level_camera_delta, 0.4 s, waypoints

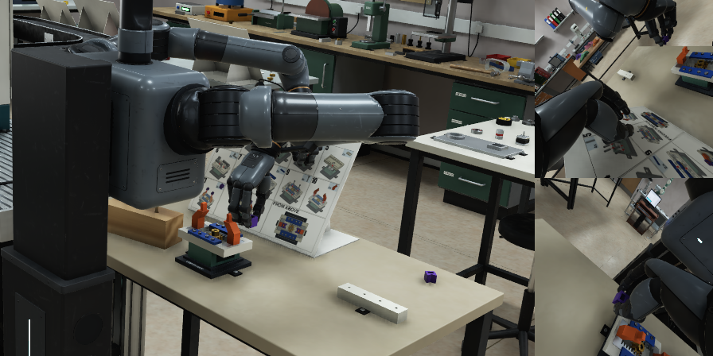R 11 581 1600, 1 100 0, -60 1 -80, 18, tips 17 28 123, 25 63 125, 6 62 125, -13 42 56. L 121 526 1897, 0 100 0, -44 0 90, 19, tips 17 -29 123, 25 -64 125, 6 -64 125, -13 -41 67. Base. Camera 734, 2 29 96, 100 -8 0

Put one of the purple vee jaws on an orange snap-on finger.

R458481565501505500485t501509498i500495498m500495498r500500500 L500500500500500500501t500500500i500499500m500500500r500500500 B500500500
